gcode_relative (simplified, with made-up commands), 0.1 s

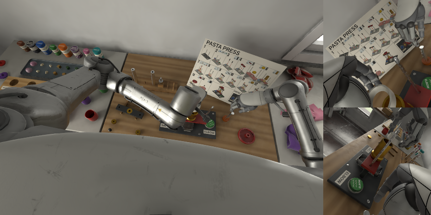R 436 -337 940, 0 0 -100, 0 100 0, 15, tips 15 28 135, 16 72 136, 7 47 80, -11 44 71. L 404 -106 1004, 1 0 -100, -88 48 -1, 52, tips 13 -17 134, 26 -84 135, 7 -85 136, -11 -47 60. Base. Head 9 66. Camera 114 6 1582, 40 6 -91, 15 -99 0

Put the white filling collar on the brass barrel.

T2 G91 G1 X-4.3 Y-1.1 Z-1.3 A0.0 B-0.1 C-0.2 S36.7
